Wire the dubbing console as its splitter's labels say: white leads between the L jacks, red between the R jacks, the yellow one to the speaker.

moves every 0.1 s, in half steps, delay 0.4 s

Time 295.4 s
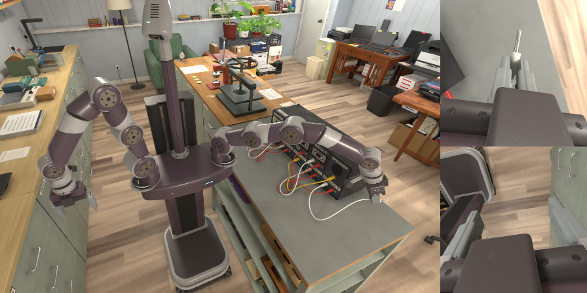C538 R368680379499600500408499461094e407578416 L650680397542590494488499401012e563612432

L381500535501484502500
L398500566501482502500
L423500596501482504500
L451500615501484504500
L468502625501486502500
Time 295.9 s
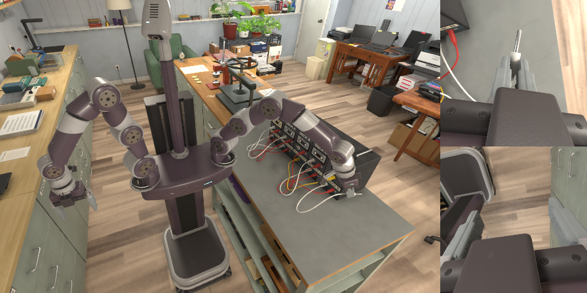C538 R368680379499600500408499461094e407578416 L618674398543590500501500400012e540591435

L477502629501486502500
L479500628502484501500
L478500631502484501500
L477500629502486501500
L479500628502486501500
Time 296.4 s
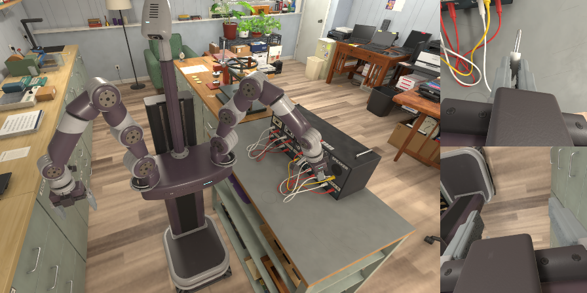C538 R368680380499600500408499461094e407578416 L602675425542591505515498401012e527582450

L480500630502486501500
L479508628502486501500
L480522624502484501500
L482548609502484501500
L487578587502486501500
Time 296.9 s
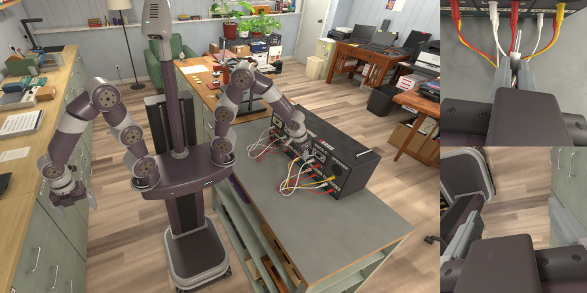C538 R368680380499600500408499461094e407578416 L597675459540591510528499404012e519579461

L492588562504490499500
L496578537504492499500
L496552516
L495524505
hold
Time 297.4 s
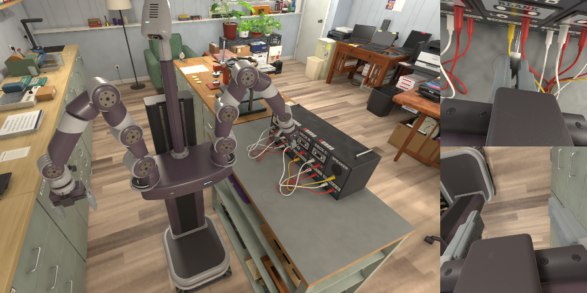C538 R368680380500600500408499461094e407578416 L592688487538591516540499408012e528583468

hold
hold
hold
hold
L502502499
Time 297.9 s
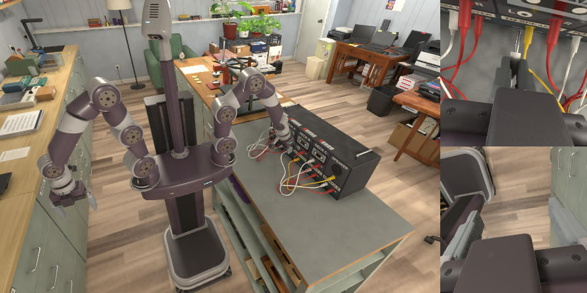C538 R368680380499600500408499461094e407578416 L591697490538591517542500409012e530588469

hold
hold
hold
L514494505
L527492507
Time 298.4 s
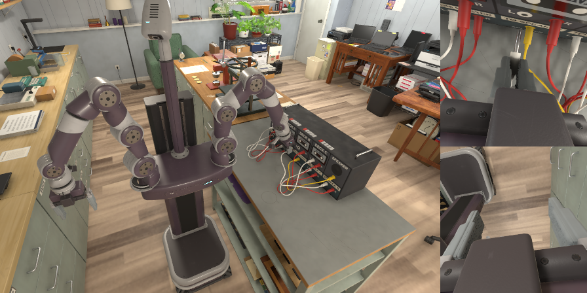C538 R368680380499600500408499461094e407578416 L592698490538591517542500409012e531589470

L527494509
L523496508
L512498507
L505498503
hold
hold
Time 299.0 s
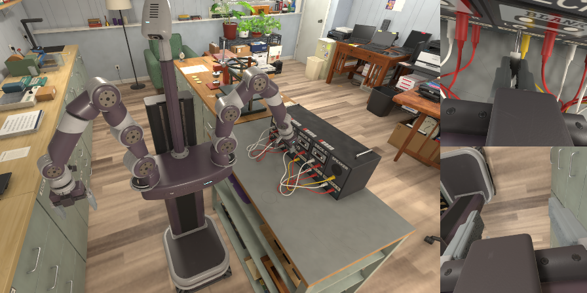C538 R368680380499600500408499461094e407578416 L597697492537591518542500409012e535588471

hold
hold
L498496499
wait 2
L500496500
hold
L502496499
L509496504
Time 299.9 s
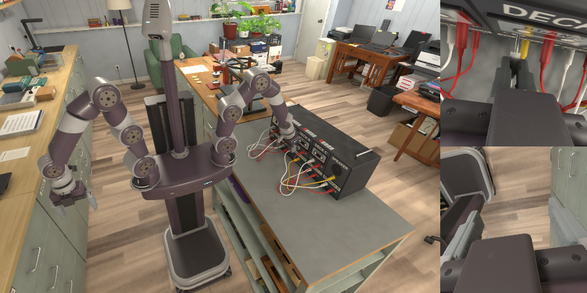C538 R368680380499600500408499461094e407578416 L598696492537591518542500409012e536588471

L521496509
L528496513
L533496514
L535496515499502496500
L542496517
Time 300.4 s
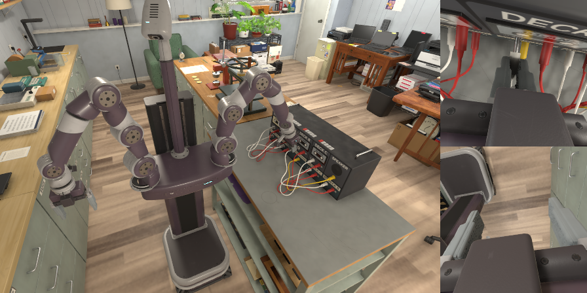C538 R368680380500600500408499461094e407578416 L599696493537591518542500409012e538588472

hold
L525498510
hold
L521496509
L509496502
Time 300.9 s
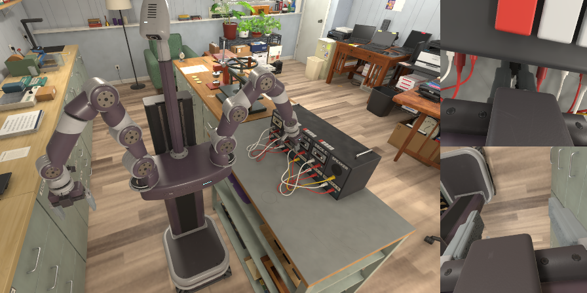C538 R367680380500600500408500461094e407578416 L603697495535592516542500409012e542589474

L497496497e486492495
L495496495e489492497
Le496496499
hold
hold
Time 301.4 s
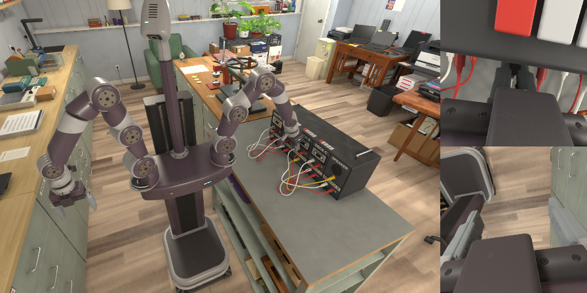C538 R368680380499600499408499460094e407577416 L603697495537591517542500409012e541589473

L495496497500500500515
hold
hold
hold
L499496498
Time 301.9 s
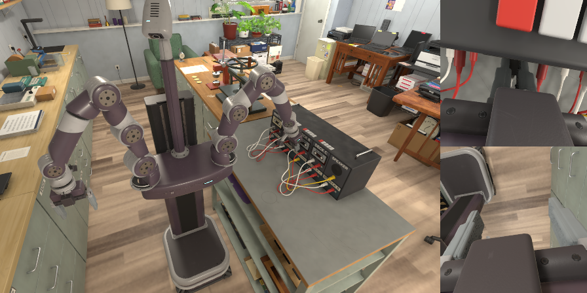C538 R368680380499600499408499461094e407577416 L603696495538591517542500409027e541588473

L493480496
L483460490500500500503
L469436484499500502500
L457420479497500505513
L447416473493500512500
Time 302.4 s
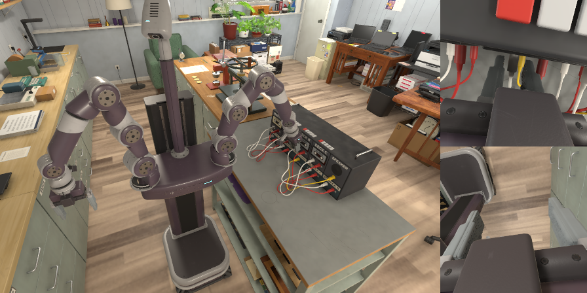C538 R368680380499600499408499461094e407577416 L602694494538591517542500409027e539587473

L442422470491500519507
L451438474491500519500
L466456482492500517500
L483478492
L496494499
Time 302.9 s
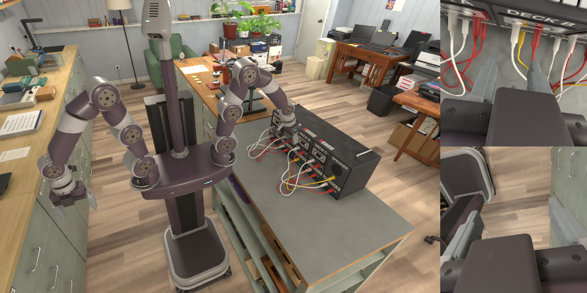C538 R368680380499600499408499461094e407577416 L590675489531594514542500409050e519578466

hold
hold
hold
hold
hold
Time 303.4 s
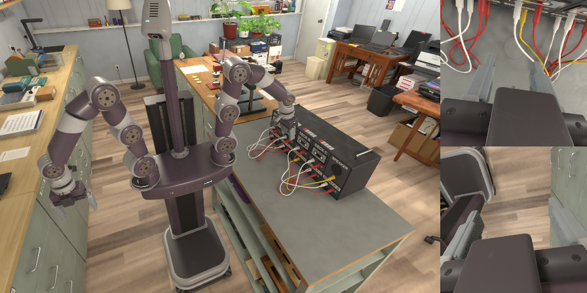C538 R368680380499600500408499461094e407577416 L585669487524596511542500409050e515577465

L500500500
hold
hold
hold
hold
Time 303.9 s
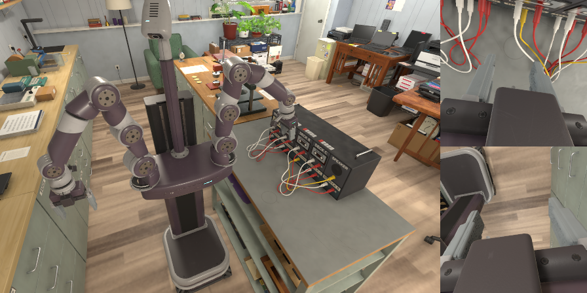C538 R368680380499600500408499461094e407577416 L585669487524597511542500409050e515577465

hold
hold
hold
hold
hold
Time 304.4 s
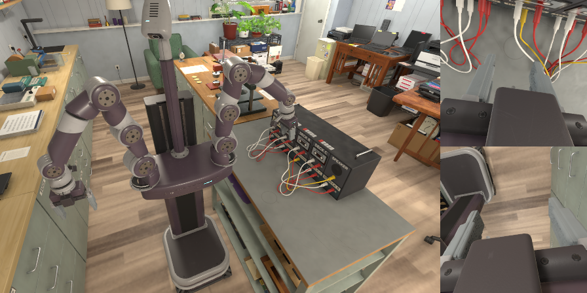C538 R368680380499600500408499461094e407577416 L585669487524597511542500409050e515577465

done
